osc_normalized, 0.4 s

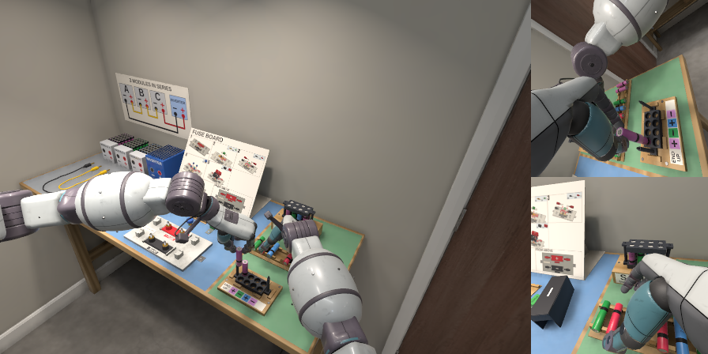R 820 76 927, -2 58 -81, 100 2 -1, 56, tips 21 5 153, 21 110 155, 9 54 93. L 650 83 1016, 27 12 -95, -52 85 -4, 5, tips 21 -39 153, 24 -72 155, 9 -56 79. Base. Camera 144 -287 1622, 75 44 -50, 52 -85 4

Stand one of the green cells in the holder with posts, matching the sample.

[0.004, 0.002, -0.006, 0.000, 0.000, 0.000, 0.05, 0.000, 0.000, 0.000, 0.000, 0.000, 0.000, 0.000, 0.000, 0.000, 0.000, 0.000, 0.000, 0.000, 0.000, 0.000, 1.00, 0.000, 0.000, 0.000, 0.000, 0.000, 0.000, 0.000, 0.000, 0.000, 0.000, 0.000, 0.000]
